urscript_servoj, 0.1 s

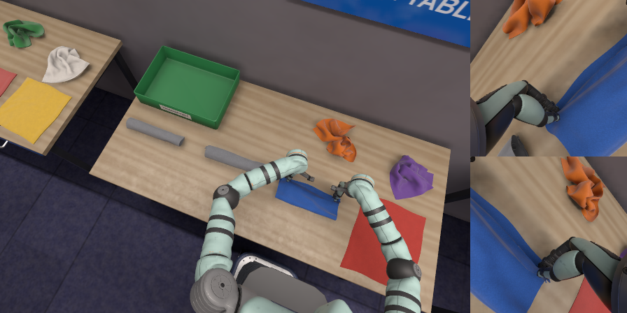R joints 64 25 -48 68 86 -107 80, 547 -86 27, -50 1 -86, 86 0 -50, 0, tips 14 30 106, 20 40 105, 6 40 106. L joints 64 31 -51 71 89 -104 77, 550 126 28, -50 1 -87, -87 0 50, 0, tips 13 -30 105, 20 -39 104, 5 -41 105. Torso joints 244. Base. Camera 186 225 1122, 31 13 -94, 39 -92 0
servoj([1.1145, 0.4285, -0.8376, 1.1876, 1.5031, -1.8755, 1.3956]) # right
rq_move(255) # right
set_thumb([0.014, 0.030, 0.106]) # right
set_index([0.020, 0.040, 0.105]) # right
set_middle([0.006, 0.040, 0.106]) # right
servoj([1.1112, 0.5433, -0.8892, 1.2384, 1.5472, -1.8197, 1.3433]) # left
rq_move(255) # left
set_thumb([0.013, -0.030, 0.105]) # left
set_index([0.020, -0.039, 0.104]) # left
set_middle([0.005, -0.041, 0.105]) # left
set_torso([0.244])
set_base([0.000, 0.000, 0.0000])

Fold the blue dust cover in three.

servoj([1.1135, 0.4308, -0.8375, 1.1908, 1.5021, -1.8760, 1.3962]) # right
set_thumb([0.015, 0.048, 0.099]) # right
set_index([0.017, 0.031, 0.101]) # right
set_middle([0.004, 0.035, 0.103]) # right
servoj([1.1099, 0.5448, -0.8892, 1.2412, 1.5460, -1.8196, 1.3442]) # left
rq_move(254) # left
set_thumb([0.014, -0.047, 0.099]) # left
set_index([0.017, -0.032, 0.101]) # left
set_middle([0.004, -0.037, 0.103]) # left
